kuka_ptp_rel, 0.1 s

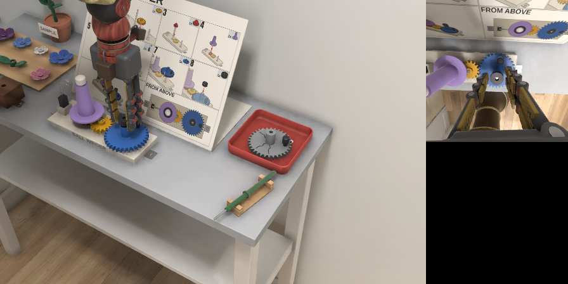R joints 16 25 32 86 0 37 169, 599 -165 87, 0 0 -100, -9 -100 0, 38. Torso joints 254. Base. Camera -199 -692 873, 68 27 -68, 37 -93 0

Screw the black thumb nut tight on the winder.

GRIP(41.0)
